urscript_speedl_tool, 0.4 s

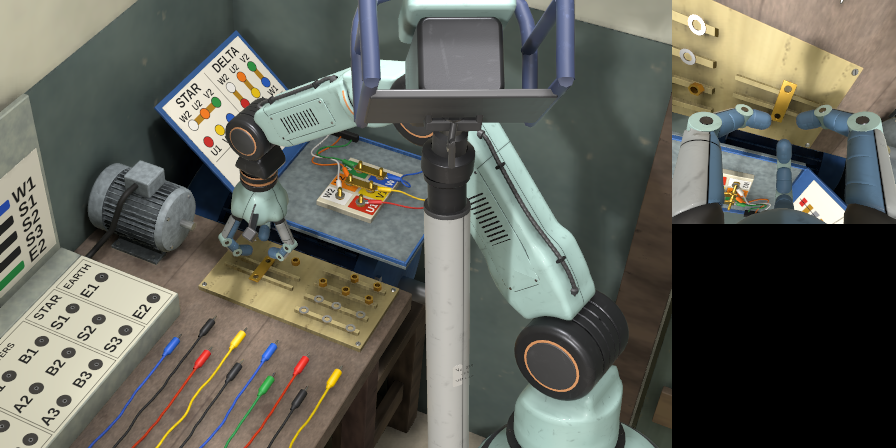R -104 1291 1347, 0 100 0, -80 0 60, 32, tips 0 -24 133, 21 12 133, -21 12 132. Base. Camera 1344, 1 67 74, 100 -2 0

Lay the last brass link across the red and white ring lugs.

speedl(in_tool([0.004, 0.001, 0.024, 0.00, 0.01, -0.38]), a=5)
rq_move(198)
set_thumb([0.000, 0.000, 0.000])
set_index([0.000, 0.000, 0.000])
set_middle([0.000, 0.000, 0.000])
set_base([0.000, 0.000, 0.000])
